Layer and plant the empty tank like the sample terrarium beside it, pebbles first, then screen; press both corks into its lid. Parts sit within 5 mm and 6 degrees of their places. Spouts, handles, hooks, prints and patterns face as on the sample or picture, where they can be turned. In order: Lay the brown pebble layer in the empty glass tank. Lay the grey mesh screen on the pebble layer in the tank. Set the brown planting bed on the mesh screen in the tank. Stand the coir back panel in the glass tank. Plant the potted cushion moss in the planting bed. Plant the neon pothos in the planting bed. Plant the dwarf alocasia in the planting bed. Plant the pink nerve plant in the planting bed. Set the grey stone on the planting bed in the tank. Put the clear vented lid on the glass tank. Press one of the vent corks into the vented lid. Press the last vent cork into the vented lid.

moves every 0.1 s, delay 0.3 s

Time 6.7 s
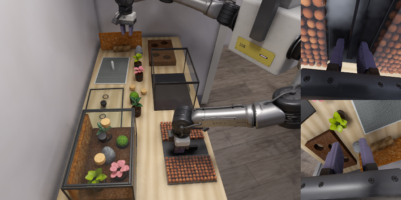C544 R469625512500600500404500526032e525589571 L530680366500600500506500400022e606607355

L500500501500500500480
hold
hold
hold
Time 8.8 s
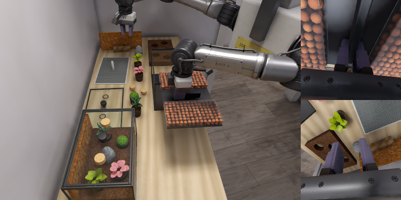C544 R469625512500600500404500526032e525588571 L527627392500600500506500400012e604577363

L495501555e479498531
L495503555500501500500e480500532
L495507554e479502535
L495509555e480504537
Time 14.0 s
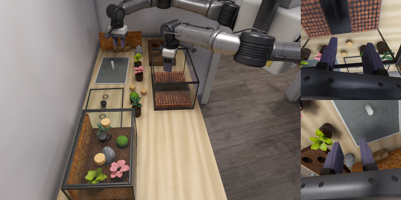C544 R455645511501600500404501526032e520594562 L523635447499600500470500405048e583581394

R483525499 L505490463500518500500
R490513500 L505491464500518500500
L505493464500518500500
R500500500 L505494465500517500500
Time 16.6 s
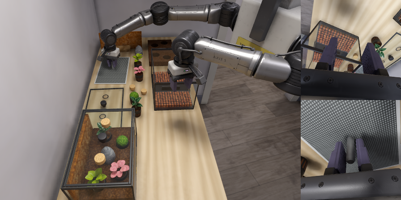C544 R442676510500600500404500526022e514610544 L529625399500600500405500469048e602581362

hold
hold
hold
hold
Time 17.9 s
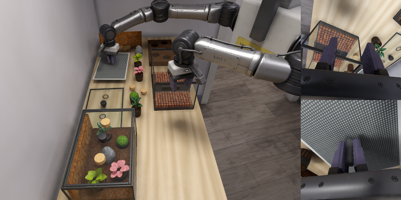C544 R442666510500600500404500526013e514605546 L530625399500600500405500469048e602581362

R527456484
R534463480500499500500e508479515
R540470477
R544476475500499499500
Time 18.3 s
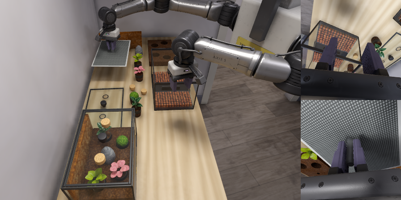C544 R447642507500600500404500526013e516594552 L529625399500600500405500469048e602581362

R545481473
R546486472
R548490472500499499500
R548493472e501492499
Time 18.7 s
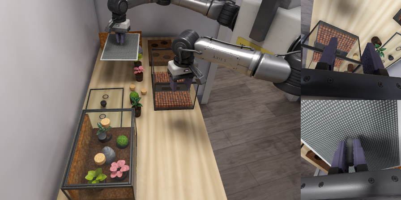C544 R464628498499600500403499525013e519587558 L529625399500600500405500469048e602581362

R548496471e500491495
R549499471499499500500e499493493
R549501471e497494488
R549502471500499499500e496492483
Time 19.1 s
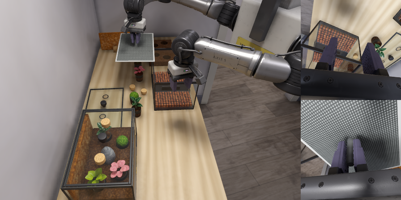C544 R485623486499600501403499524013e520584559 L529625399500600500405500469048e602581362

R548505471
R548508471500499499500
R546510472
R537511478499499499500
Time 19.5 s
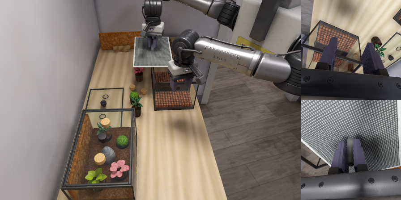C544 R506623474499600500403499523013e520580554 L529625399500600500405500469048e602581362

R526511485499499499500e497497483
R513507492
R504502497
hold
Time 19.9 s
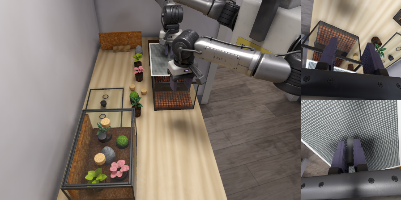C544 R525627463499600500402499522013e517579544 L530625399500600500405500469048e602581362

hold
R500506500501499500500
R500514499
R500520499
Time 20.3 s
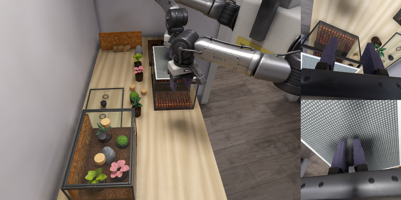C544 R528629461500600500402500522013e517578542 L529625399500600500405500469048e602581362

R500525500
R500533500
R500541500
R500544500e496519495
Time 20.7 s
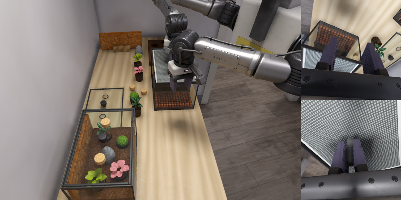C544 R528635460500600501402500521013e516581541 L529625399500600500405500469048e602581362

R500543500e496519495
R500539500e497517493
R500535500e497517496
R500525500e498514498
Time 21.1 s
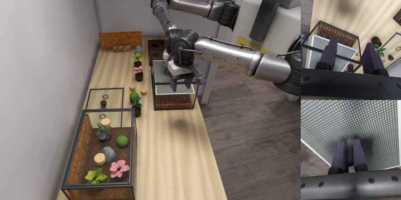C544 R528654460500600501402500521013e514589539 L529625399500600500405500469048e602581362

R500515500e499508499
R500508500
R500503500500500500515
R499501501
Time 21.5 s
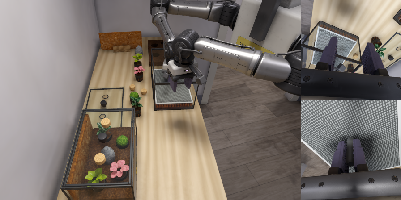C544 R528667460500600501402500521013e513596537 L529625399500600500405500469048e602581362

R499501501
hold
hold
hold
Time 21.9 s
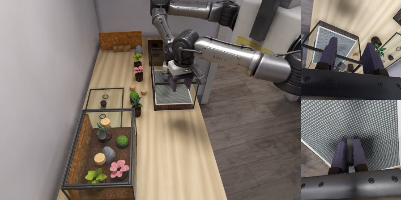C544 R528668460500600500402500521013e513598537 L529625399500600500405500469048e602581362

hold
hold
R500486500
R500470500500500500537
R500458500
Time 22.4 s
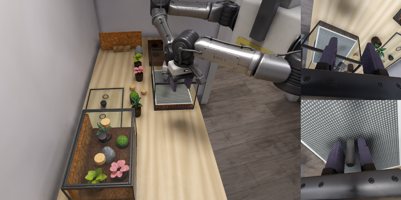C544 R528669461500600500402500521028e513598537 L529625399500600500405500469048e602581362

R500453502e505474506
R499452509501501500500
R498456519501502500500
R496463531500503500500
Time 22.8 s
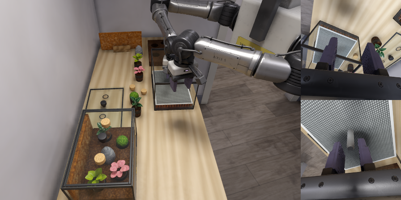C544 R528657461500600500402500521028e513592539 L529625399500600500405500469048e602581362

R495471540500504500500
R494478546500504500500
R494485549500503499500
R494492550500503499500e524509551
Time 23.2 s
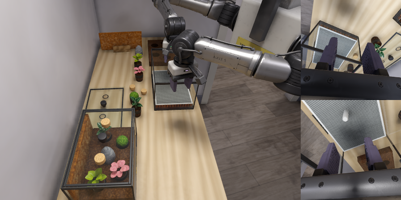C544 R527638469500600501403499523053e517584549 L529625399500600500405500469048e602581362

R493497551500503500500
R493502551500503500500
R493507550501503500500
R494513549501503500500
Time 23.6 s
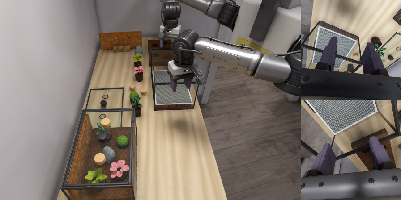C544 R525631490500600500404500529065e526586571 L529625399500600500405500469048e602581362

R494519547500503500500
R494525544500503500500
R495531540
R496537534500503500500
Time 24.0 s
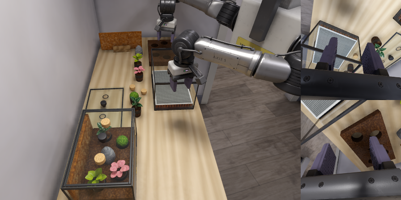C544 R522633512500600500406500533065e540596591 L529625399500600500405500469048e602581362

R496542528
R497546520501502501500
R498547512
R499539506500501500500
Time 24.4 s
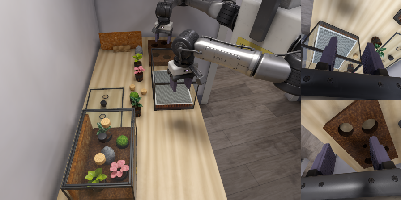C544 R519647530501600500407501537065e554606603 L529625399500600500405500469048e602581362

R500528502
R500515500
R500505500
hold
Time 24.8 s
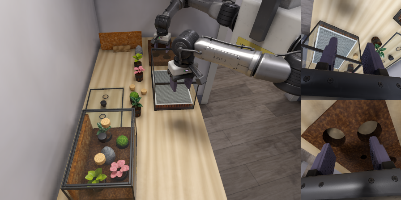C544 R519666536500600500408500539065e559608606 L529625399500600500405500469048e602581362

hold
hold
R499507500
R499515500500500500487
R500520499
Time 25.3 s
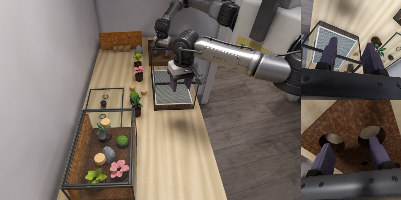C544 R519670536500600500408500539065e558608606 L529625399500600500405500469048e602581362

R500521499
R500518500
R500513501
R500506500
